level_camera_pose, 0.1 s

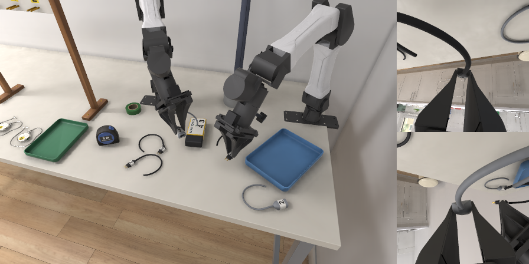R -69 495 547, 37 73 -58, 84 2 55, 23. L 86 520 475, -44 81 -39, 63 -3 -78, 17. Camera 630, -1 68 73, 100 2 0
R483624387537573442584502555023 L521630369456581461563497422017

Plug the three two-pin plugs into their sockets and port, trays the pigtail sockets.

R491620391549573452569502573013 L528622376448582477540500408007
